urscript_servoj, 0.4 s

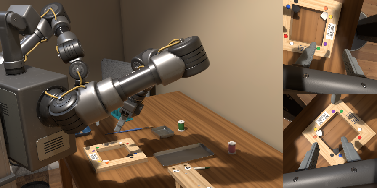R joints 119 41 -112 133 -46 28 -114, 353 -146 141, -26 41 -88, 84 54 0, 50. L joints 123 2 -103 131 -44 13 108, 296 -28 136, -11 -23 -97, -90 44 0, 60. Torso joints 625. Base. Camera -569 -1215 730, 66 68 -32, 70 -71 -6
servoj([2.0740, 0.7178, -1.9626, 2.3154, -0.8071, 0.4864, -1.9823]) # right
rq_move(139) # right
servoj([2.1508, 0.0424, -1.8004, 2.2893, -0.7731, 0.2329, 1.8792]) # left
rq_move(116) # left
set_torso([0.625])
set_base([0.000, 0.000, 0.0000])

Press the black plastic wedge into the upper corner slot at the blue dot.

halt
